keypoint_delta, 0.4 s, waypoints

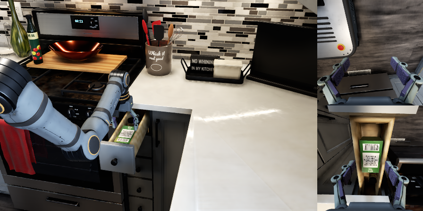R -143 645 1000, 3 99 11, -98 1 21, 82. L -816 1078 690, -5 99 11, -97 -8 23, 106. Camera 1527, 0 48 88, 100 0 0

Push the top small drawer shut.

R472484354508492541508491542 L500500500
